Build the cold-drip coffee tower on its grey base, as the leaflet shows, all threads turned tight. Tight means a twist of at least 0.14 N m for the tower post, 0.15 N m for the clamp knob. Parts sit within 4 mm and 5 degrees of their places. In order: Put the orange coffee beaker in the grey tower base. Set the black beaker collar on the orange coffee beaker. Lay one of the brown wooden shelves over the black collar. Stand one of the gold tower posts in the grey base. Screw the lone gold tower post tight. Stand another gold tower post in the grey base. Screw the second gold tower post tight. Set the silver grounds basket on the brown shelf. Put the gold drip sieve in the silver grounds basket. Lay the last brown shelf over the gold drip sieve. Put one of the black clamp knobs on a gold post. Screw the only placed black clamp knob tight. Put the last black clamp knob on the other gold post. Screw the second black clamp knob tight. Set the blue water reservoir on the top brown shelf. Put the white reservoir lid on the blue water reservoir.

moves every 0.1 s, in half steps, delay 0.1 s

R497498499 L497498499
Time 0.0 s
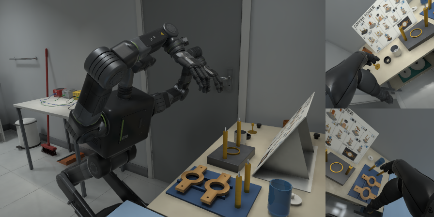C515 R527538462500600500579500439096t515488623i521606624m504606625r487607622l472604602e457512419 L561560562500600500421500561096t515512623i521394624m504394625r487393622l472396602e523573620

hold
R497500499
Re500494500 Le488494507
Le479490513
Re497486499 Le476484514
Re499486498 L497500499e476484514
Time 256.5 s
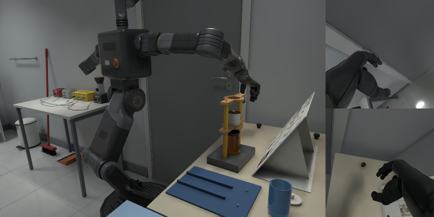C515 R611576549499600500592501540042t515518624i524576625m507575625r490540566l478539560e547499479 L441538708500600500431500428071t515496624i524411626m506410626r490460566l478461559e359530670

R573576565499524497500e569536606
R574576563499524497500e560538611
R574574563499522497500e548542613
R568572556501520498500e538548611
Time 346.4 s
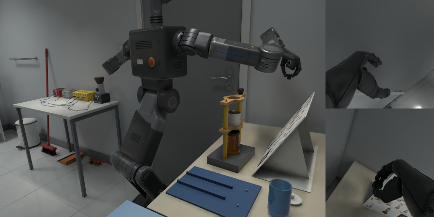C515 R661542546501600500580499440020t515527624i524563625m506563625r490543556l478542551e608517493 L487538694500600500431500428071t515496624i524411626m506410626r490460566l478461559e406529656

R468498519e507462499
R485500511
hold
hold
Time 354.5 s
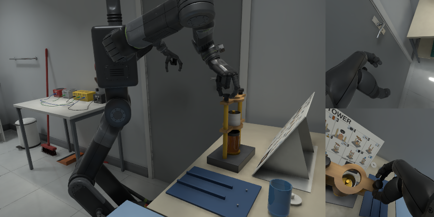C515 R559547468499600500574500433034t514522624i524571626m506572625r490541559l478540553e523474414 L515538635500600500403500475071t515496624i524411626m506410626r490460566l478461559e425529646

R500500498502390500500m500499500r500500504l501500502e411550405
R500498498502390500500r500500502l500500502
R499500496502394498500r500500502
R501500496502398498500l500500502
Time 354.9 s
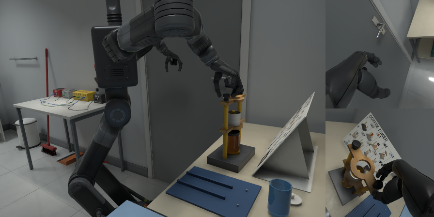C515 R559547468499600500600501499035t514522624i524572626m506572625r490541565l479540558e508480397 L515538635500600500403500475071t515496624i524411626m506410626r490460566l478461559e425529646

R501500496502404500500
R504498497502412500500
R504498499502416500500l500499501
R504500499500418500500
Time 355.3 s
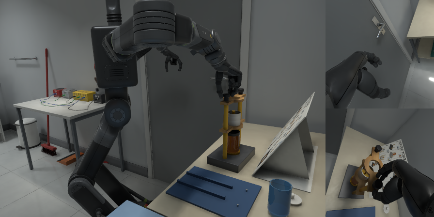C515 R559547467500600500582500557035t514522624i524572626m506572625r490541566l478540559e496487389 L514538635500600500403500475071t515496624i524411626m506410626r490460566l478461559e425529646

R502500500500416500500e511510504
R502500500500414500500e524522508
R502500500500406502500
R500500500502416502500
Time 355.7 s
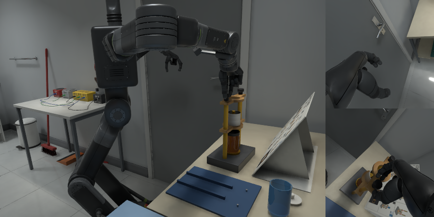C515 R559547467500600499540501592035t514522624i524572626m506572625r490541566l478539560e497489390 L514538635500600500403500475071t515496624i524411626m506410626r490460566l478461559e425529646

R502498502502446500500
R500498500
hold
hold
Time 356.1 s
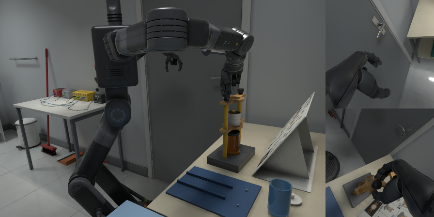C515 R559547467500600500509500600035t514522624i524572626m506572625r490541566l478539560e503491393 L515538635500600500403500475071t515496624i524411626m506410626r490460566l478461559e425529646

Rt501501500i500497499m500499500
Rt501504500i500494499m500496500
Ri500495500m500496500
R502500500500502500500t500504500i500496500m500496500
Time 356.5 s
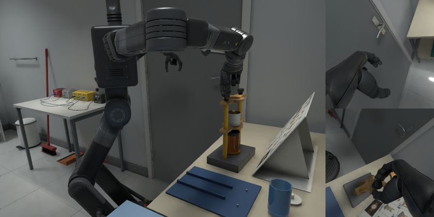C515 R559547467500600500509500600029t515524624i524568625m506569625r490541566l478539560e503491392 L515538635500600500403500475071t515496624i524411626m506410626r490460566l478461559e425529646

Rt500503500i500496500m500496500
R500500500500506500500t500504500i500496500m500496500
R500498500500524500500t500499500i500496500m500496500
R500498500500546500500i500501500m500495500
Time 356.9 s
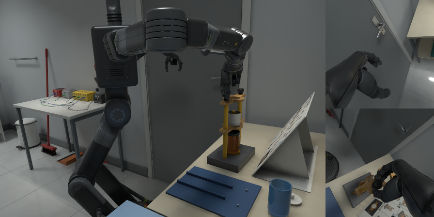C515 R559547467500600500512500599023t515526624i524564625m506564625r490541566l478539560e503491392 L515538635500600500403500475071t515496624i524411626m506410626r490460566l478461559e425529646

R500500498500566500500t500504499i499498499m500499499
R500500498500578500500t501511498i499495499m500497498r500500498l501501498
R500500498500584500500t501516496i499493498m500494497r500500497
R500500500500586500500t502515496i499492498m499492497l501501497
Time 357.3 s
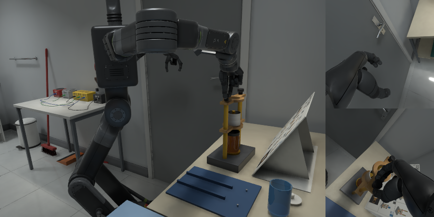C515 R559547467500600499553501585021t515528624i524564625m506564625r490541564l479539559e497491389 L514538635500600500403500475071t515496624i524411626m506410626r490460566l478461559e425529646

R500500500500586500500r500500497
R502498500500590500500i498492498r500500497l500500498
R502498500500594500500m500492497r500500497l500500498
R502498500500600500500r500500497l500500498e556482529
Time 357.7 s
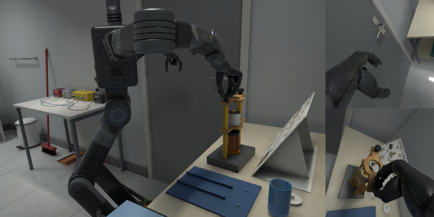C515 R559547467499600500590501543020t514528624i524563625m506564625r490541561l479540556e496491389 L515538635500600500403500475071t515496624i524411626m506410626r490460566l478461559e425529646

R502498500500608500500
R502498500500616500500i499491497r500501497l500501498e596468567
R502500502500620500500
R500498502498620500500
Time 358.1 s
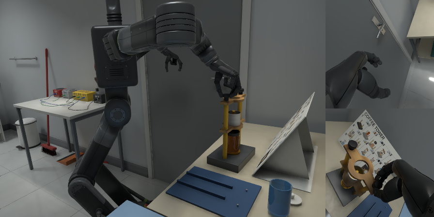C515 R559547467500600501597501474020t515528624i524563625m506563625r490541558l479541553e509488397 L515538635500600500403500475071t515496624i524411626m506410626r490460566l478461559e425529646

R500498502498622500500t502515496r499501499l500501498e593480598
R500500502498622502500e575454595
R500498502498622502500e559432600
R500498500498614502500e541430588
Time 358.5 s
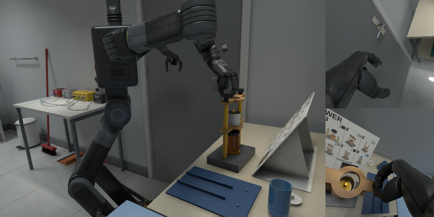C515 R559547467500600501549501413020t513528624i524562625m506563625r490542556l478542551e525483413 L515538635500600500403500475071t515496624i524411626m506410626r490460566l478461559e425529646

R500498502498576500500
R500498502500538500500
Rt505515496r500501499
R500498500
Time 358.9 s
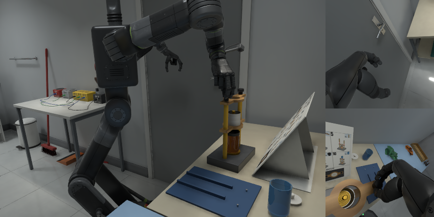C515 R559547467501600499507499400020t513529624i524563625m506564625r490542556l478542551e531474425 L515538635500600500403500475071t515496624i524411626m506410626r490460566l478461559e425529646

hold
R500498502500498502500t502507499i499496499m500496499
R500498502500496502500t499500500i500499500m500501500
R500498500502488502500t499499500i500501500
